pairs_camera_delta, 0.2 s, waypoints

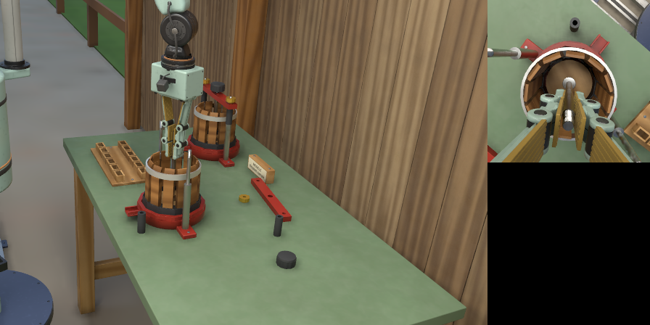R -195 -37 1591, -9 91 40, -83 -29 47, 13. Base. Camera 832, 9 -91 -40

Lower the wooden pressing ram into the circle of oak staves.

position x=+0 y=+3 z=+1 rotation rx=+0.0 ry=+0.1 rz=-0.1 grip=+15 | base forward=+0 left=+0 turn_left=+0.0
